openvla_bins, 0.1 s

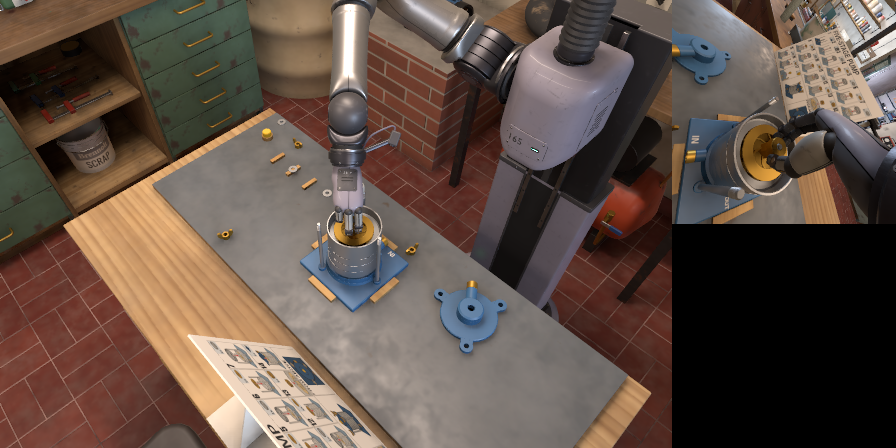R 32 -4 946, 2 61 79, -5 79 -61, 17, tips 11 24 104, 20 53 105, 5 53 105, -8 34 50. Base. Camera 1755, -3 -62 -78

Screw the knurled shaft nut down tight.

129 128 128 130 143 146 6 128 128 128 128 128 128 128 128 128 128 128 128 128 128 128
